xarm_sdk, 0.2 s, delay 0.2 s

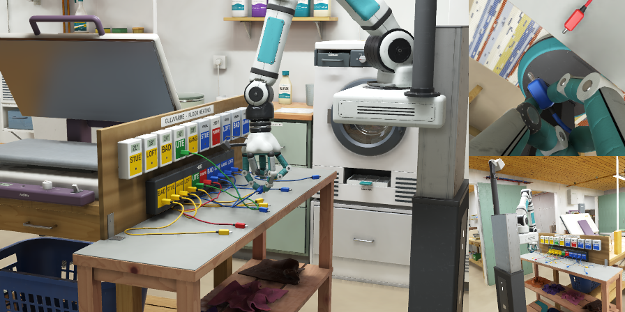R 345 248 117, -9 11 -99, -31 -95 -8, 39, tips 0 28 100, 12 -2 143, 16 22 108, -16 22 108, -12 -2 143. Base. Camera -346 2102 562, 38 -91 -18, -92 -38 0
arm.set_servo_cartesian([345.1, 248.1, 117.1, -175.5, 6.6, -17.5])
arm.set_gripper_position(209)
arm.move_thumb(0.0, 28.3, 100.4)
arm.move_index(11.9, -2.5, 143.1)
arm.move_middle(15.9, 21.8, 107.9)
arm.move_ring(-16.0, 21.8, 108.5)
arm.move_little(-12.5, -1.9, 143.5)
base.move(0.0, 0.0, 0.0)

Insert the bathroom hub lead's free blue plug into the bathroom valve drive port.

arm.set_servo_cartesian([330.8, 148.0, 133.5, -175.7, 9.1, -27.3])
arm.set_gripper_position(207)
arm.move_thumb(0.0, 28.3, 100.5)
arm.move_index(-4.7, -1.5, 132.3)
arm.move_middle(16.0, 21.9, 108.1)
arm.move_ring(-15.7, 22.1, 107.7)
arm.move_little(4.3, -1.1, 132.5)
